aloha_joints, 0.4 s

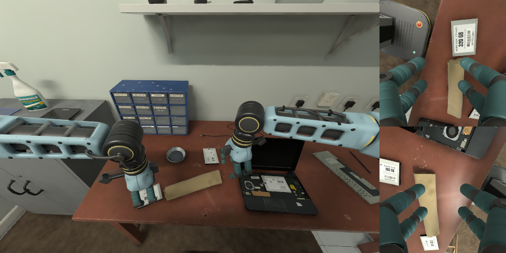R joints 108 47 -105 116 100 -83 -130, 415 -149 166, 0 0 -100, -96 -30 0, 45, tips 19 -31 131, 19 31 131, -19 31 131, -19 -31 131. L joints 118 50 -111 135 -77 78 98, 327 137 166, 0 0 -100, 96 29 0, 45, tips 19 31 131, 19 -31 131, -19 -31 131, -19 31 131. Torso joints 617. Base. Camera 139 1 581, 77 1 -63, 2 -100 0
[2.065, 0.869, -1.940, 2.363, -1.338, 1.364, 1.708, 0.41, 0.019, 0.031, 0.131, 0.019, -0.031, 0.131, -0.019, -0.031, 0.131, -0.019, 0.031, 0.131, 1.892, 0.815, -1.831, 2.027, 1.754, -1.457, -2.268, 0.41, 0.019, -0.031, 0.131, 0.019, 0.031, 0.131, -0.019, 0.031, 0.131, -0.019, -0.031, 0.131, 0.617, 0.000, 0.000, 0.000]

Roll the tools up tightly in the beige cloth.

done
